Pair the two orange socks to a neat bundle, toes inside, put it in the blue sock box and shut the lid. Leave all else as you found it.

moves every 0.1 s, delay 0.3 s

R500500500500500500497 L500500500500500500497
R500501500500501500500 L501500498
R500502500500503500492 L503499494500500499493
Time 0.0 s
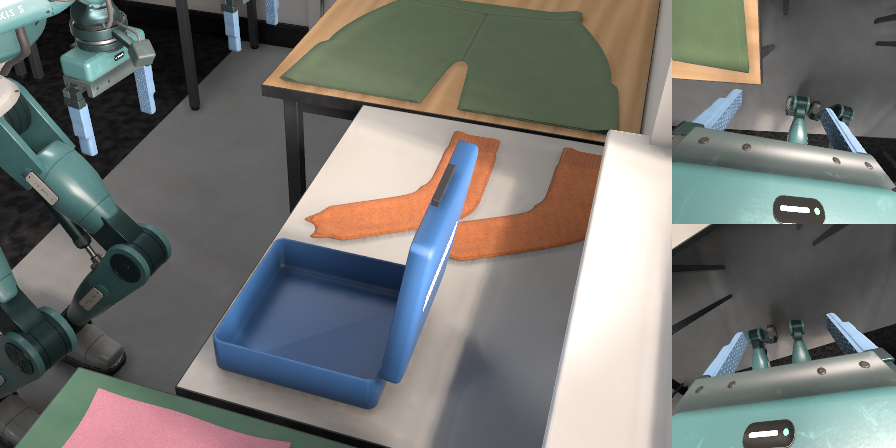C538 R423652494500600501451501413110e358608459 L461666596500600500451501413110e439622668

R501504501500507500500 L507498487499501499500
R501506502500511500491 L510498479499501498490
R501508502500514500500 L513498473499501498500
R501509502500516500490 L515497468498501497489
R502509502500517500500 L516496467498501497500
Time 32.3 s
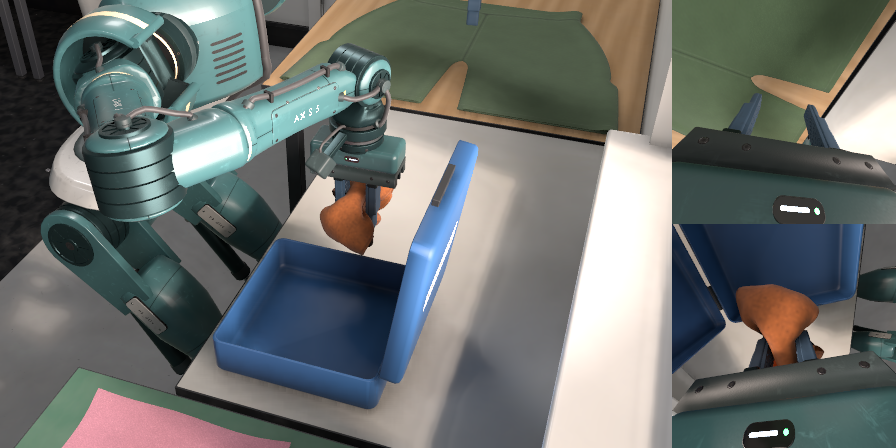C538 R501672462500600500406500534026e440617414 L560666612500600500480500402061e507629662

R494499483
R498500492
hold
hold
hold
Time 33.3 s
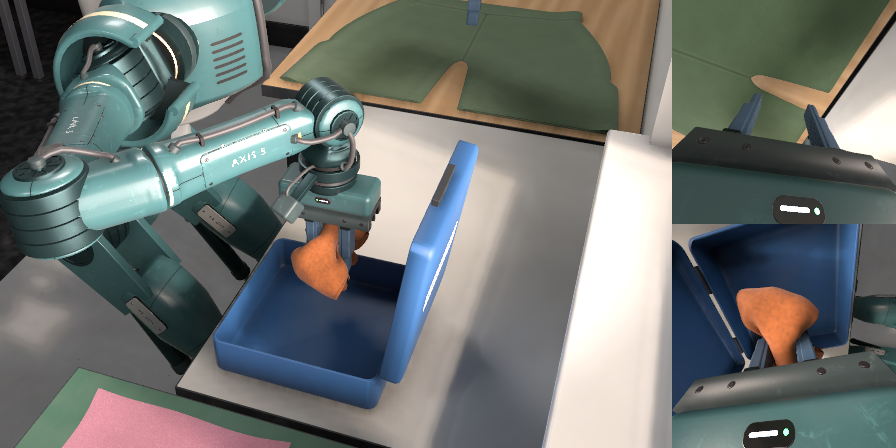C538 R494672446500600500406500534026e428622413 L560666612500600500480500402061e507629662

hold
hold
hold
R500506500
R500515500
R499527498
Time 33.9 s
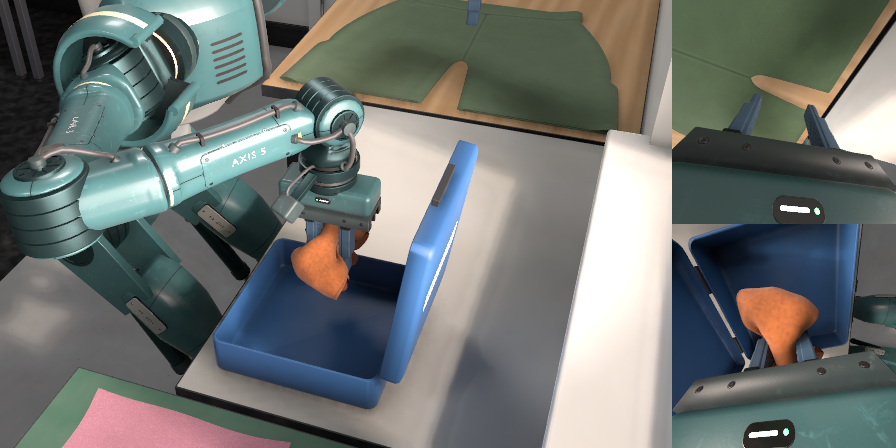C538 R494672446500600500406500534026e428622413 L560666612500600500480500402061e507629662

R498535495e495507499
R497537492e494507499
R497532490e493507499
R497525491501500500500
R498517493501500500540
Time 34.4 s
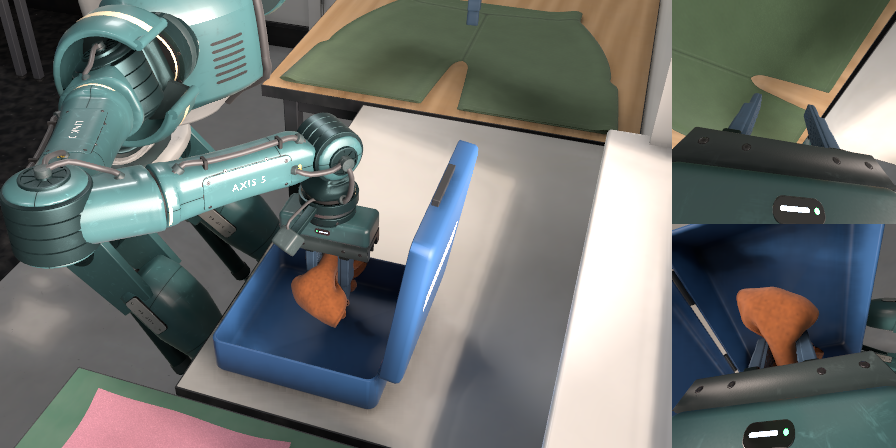C538 R493687444500600499406500534026e426625412 L560666612500600500480500402061e507628662

R499508496500500500540
R500502499500500500540
R500500500500500500540
R500500500500500500540
R500500500500500500540
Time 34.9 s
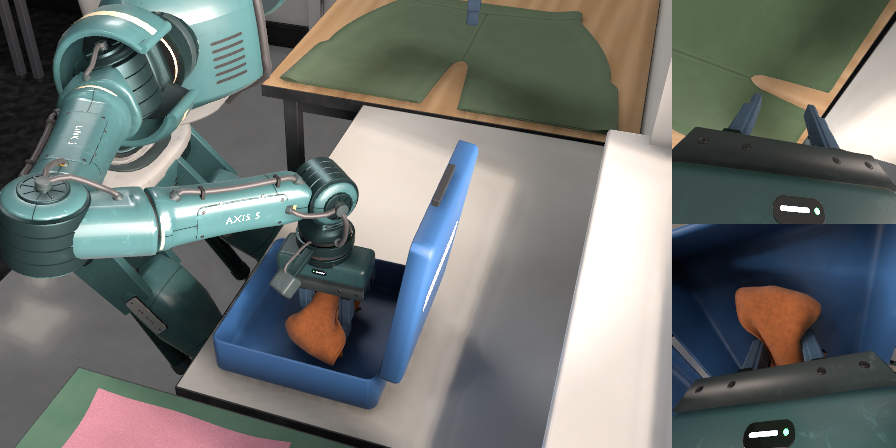C538 R492695441500600500406500534046e425627412 L560666612500600500480500402061e507628662

R500500501500500500536
hold
hold
hold
hold
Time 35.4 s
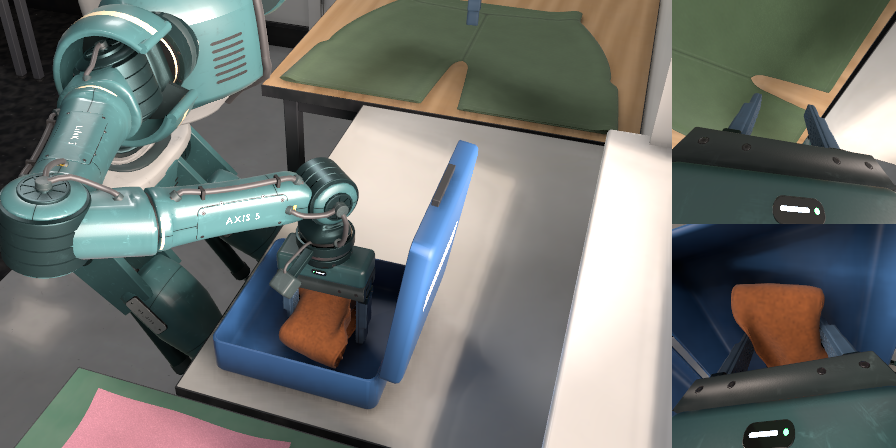C538 R492695441500600500406500534091e425627412 L560666612500600500480500402061e507628662

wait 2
R500494500
R500487500
R500475500
R500464499499500499493
R503456498
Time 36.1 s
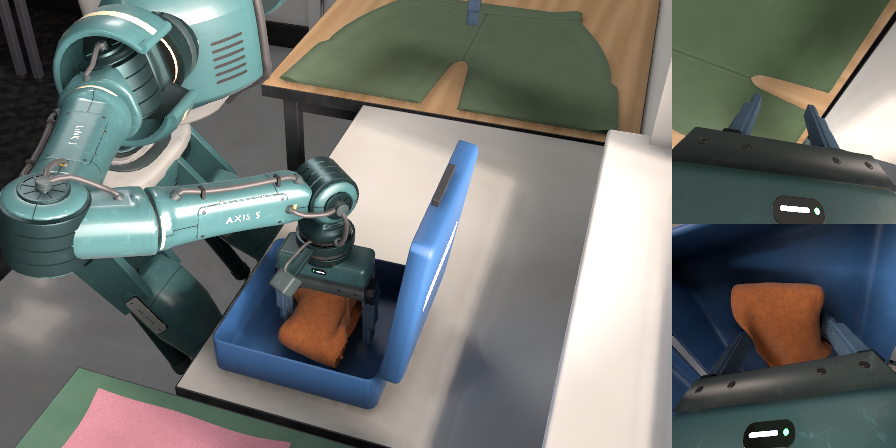C538 R492692441500600500406500534100e424627412 L560666612500600500480500402061e507628662

R506452498499500498478
R511451497498500496500
R514452497498500494463e507484502
R516452496498500494500
R516453496498500493460
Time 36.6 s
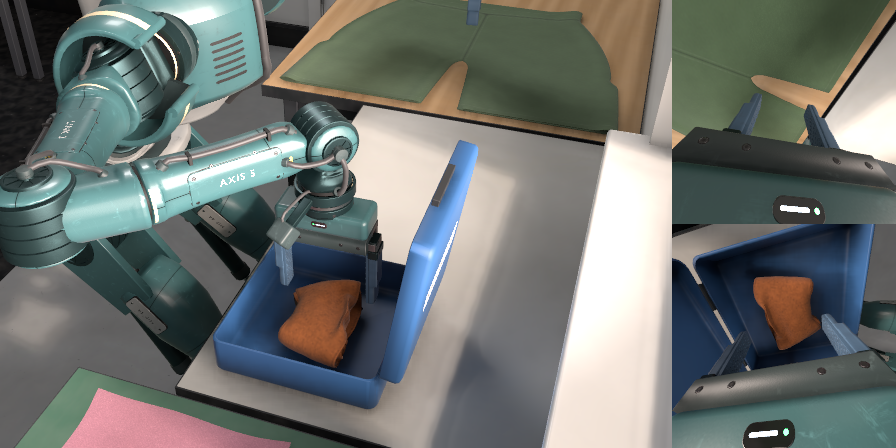C538 R494672441503600499406503534100e424623413 L560666612500600500480500402061e507628662

R516453496497500493463
R516453495497500493460
R518453495497500493465
R520455495498500494460e514479506
R528460492498500494500
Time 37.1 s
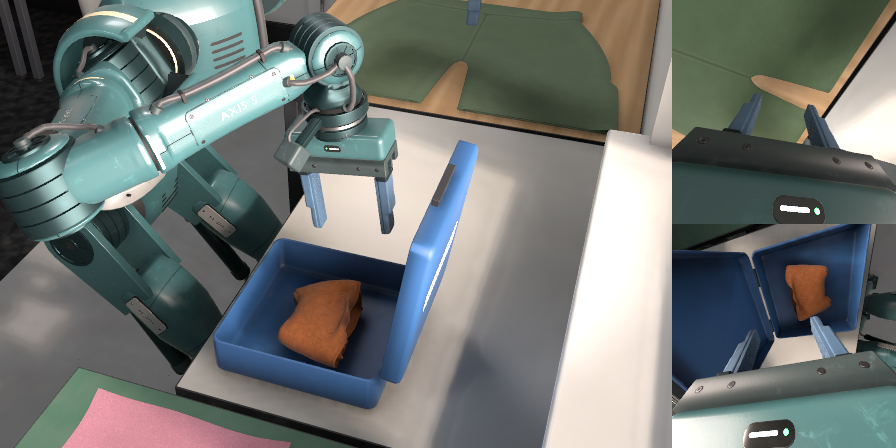C538 R503643438517598494407518533058e430614414 L560666612500600500480500402061e507628662

R535469489497500493469
R543481486498500494500
R547491485498500495478
R545498485498500496500e527492510
R540501486499500497500e523493510
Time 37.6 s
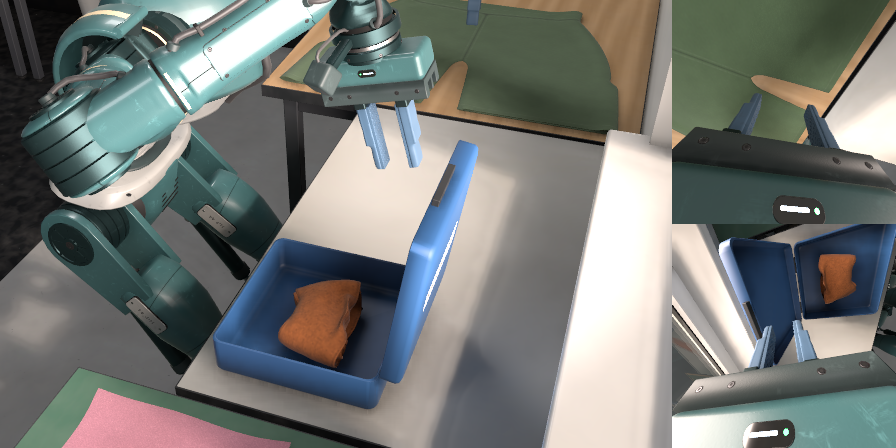C538 R517625434527596490410529532017e441604418 L560666612500600500480500402061e507628662

R528502490499500498500
R517502494499500498500
R508501497
hold
R500500500
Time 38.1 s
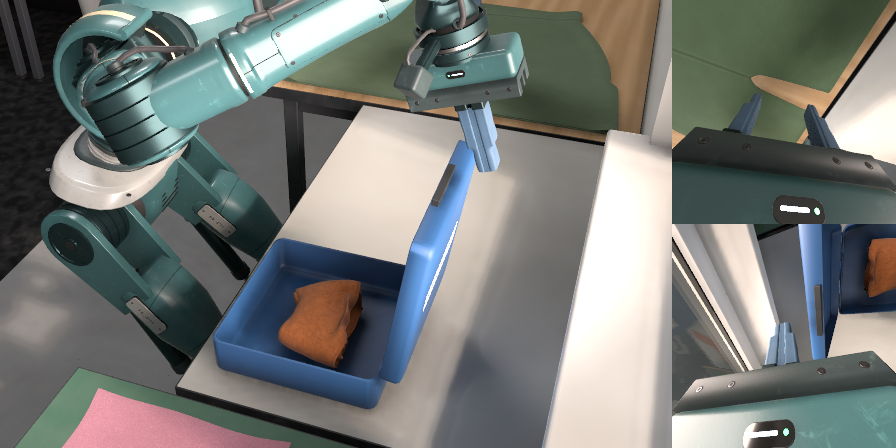C538 R537624427531594489411533532000e452602422 L560666612500600500480500402061e506628662

hold
hold
hold
R499506500
R499513500
R498525500
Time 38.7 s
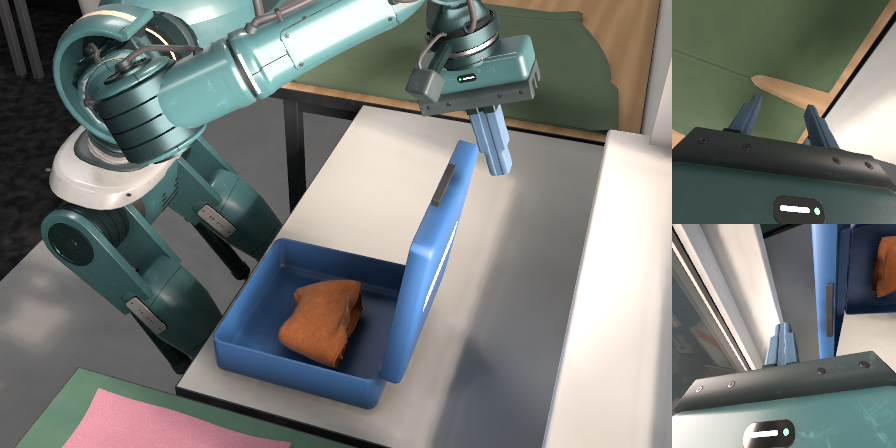C538 R538624426532594488412534532000e453602423 L560666612500600500480500402061e506628662

R495534501
R484532505501500502500
R471522510502500504500
R461508514502500506500e476506492
R455501516502500507500e475502494
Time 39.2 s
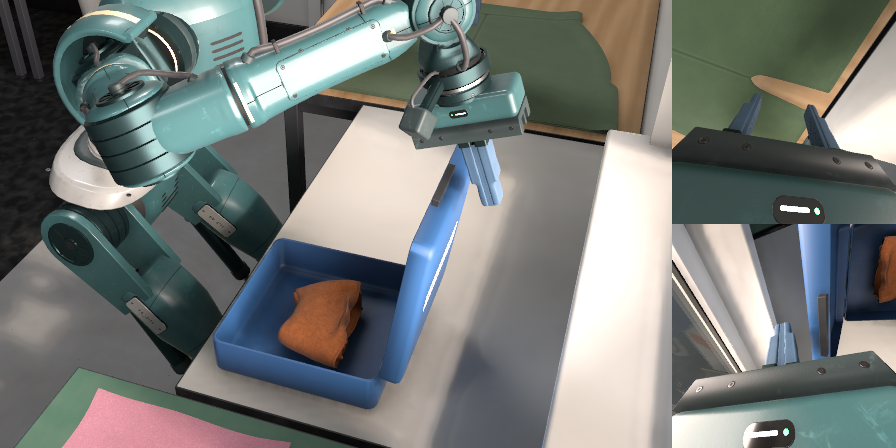C538 R535637427531594489411533532000e448608419 L560666612500600500480500402061e506628662

R451501517503500508500e475503495
R450506517504500510500
R451513516504500511500
R452519516504500511500
R455527515504500511500
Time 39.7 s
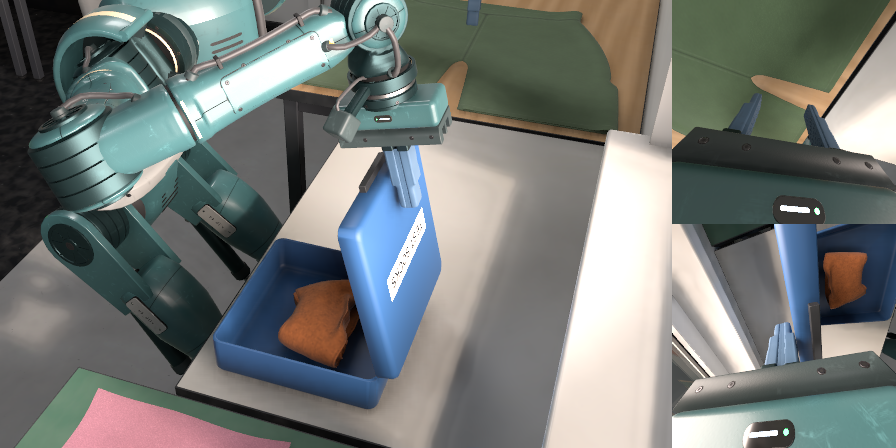C538 R511640436519598493408520533000e435611415 L560666612500600500480500402061e507629662

R459532514503500510500
R464537512503500508500
R469539510
R476540508501500502500
R483537507
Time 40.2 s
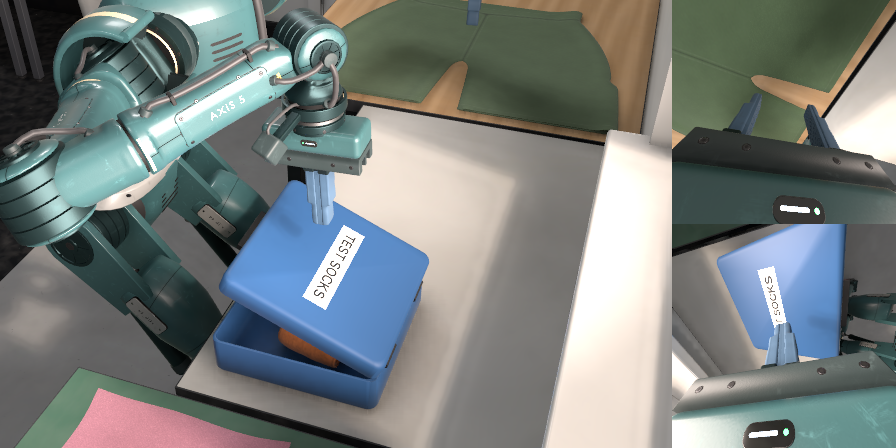C538 R487658445501600500406501534000e423620413 L560666612500600500480500402061e507629662

R489533505
R492529503
R495522502
R496515501
R497511501
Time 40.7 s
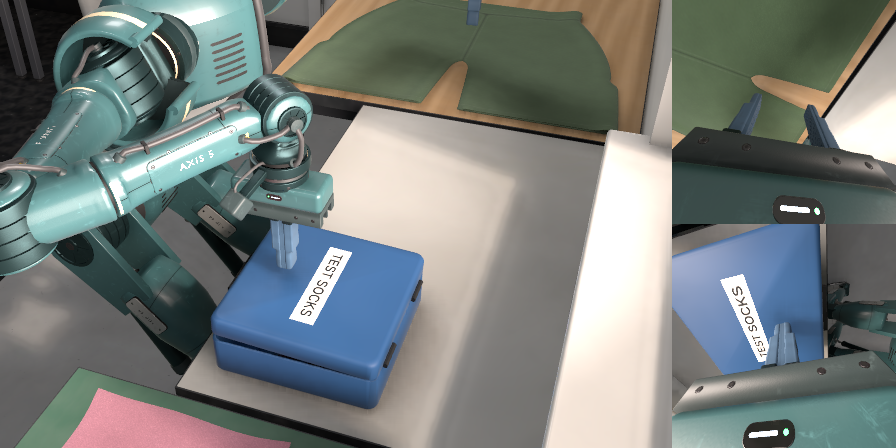C538 R480675447500600500406500534000e414628413 L560666612500600500480500402061e507629662

R499507500
hold
hold
R499503500500500501510
R499497500500500501515
R498485500
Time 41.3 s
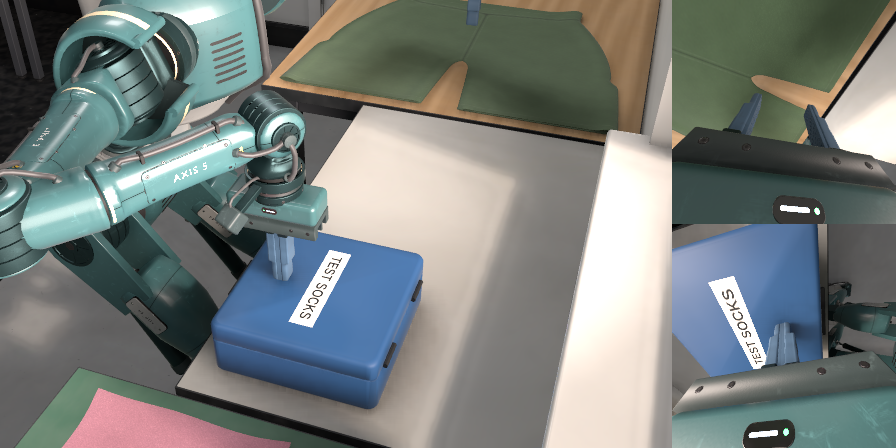C538 R479677448501600499406501534000e412629413 L560666612500600500480500402061e507629662

R499472500500500500520
R499466500
R497465500500500500521
R495466502
R493469503500500501517
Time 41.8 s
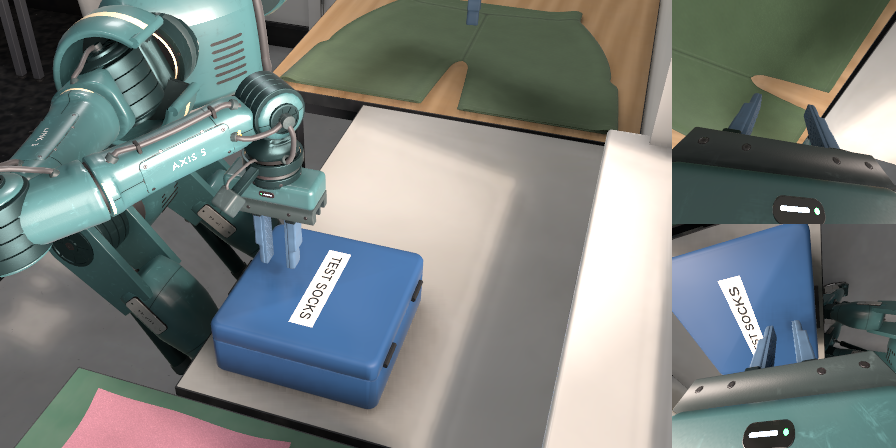C538 R478667448500600500406500534030e413627413 L560666612500600500480500402061e507629662

R492473503e502490501
R493477502500500500506
R495484501
R497491501
R499496501
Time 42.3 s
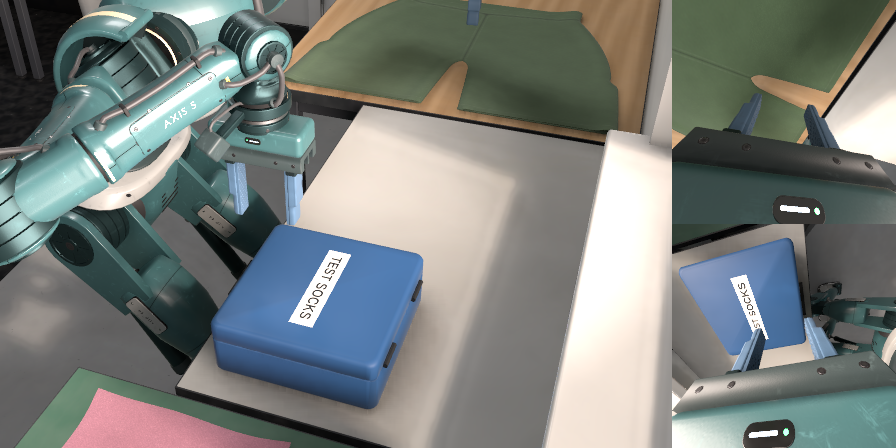C538 R475651449500600500406500534060e415623413 L560666612500600500480500402061e507628662

hold
hold
hold
hold
hold
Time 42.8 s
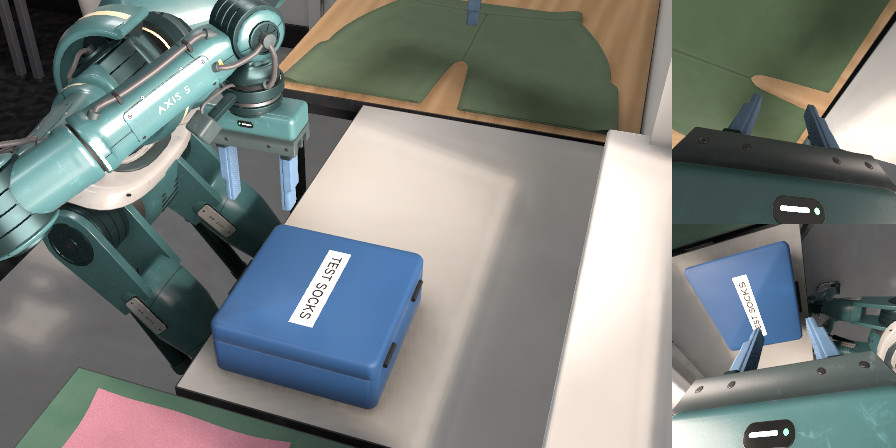C538 R474649450500600500406500534060e415622413 L560666612500600500480500402061e507628662

hold
hold
hold
hold
hold
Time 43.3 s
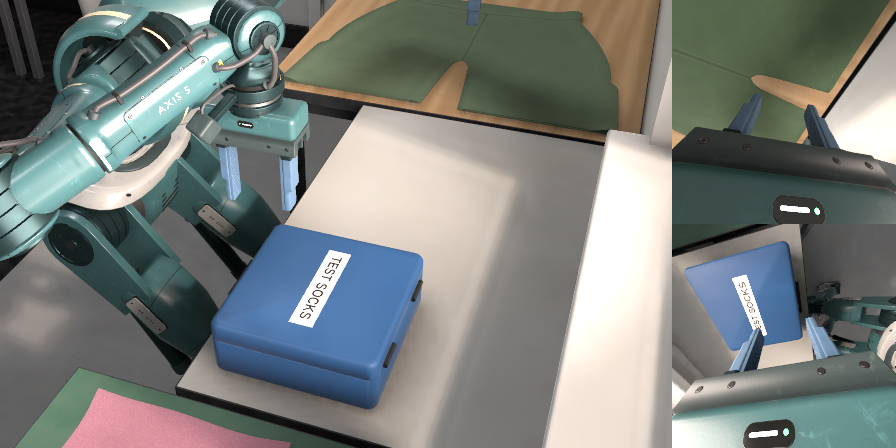C538 R474649450500600500406500534060e415622413 L560666612500600500480500402061e507628662

done
